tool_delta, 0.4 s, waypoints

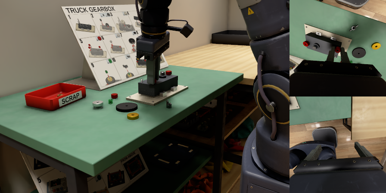R 383 45 946, 0 100 0, 62 0 78, 110. L 17 195 775, -3 98 20, -44 17 -88, 19. Camera 263, -1 31 95, 100 3 0

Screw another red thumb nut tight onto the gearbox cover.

R500500500500500500500 L500500501500499604494
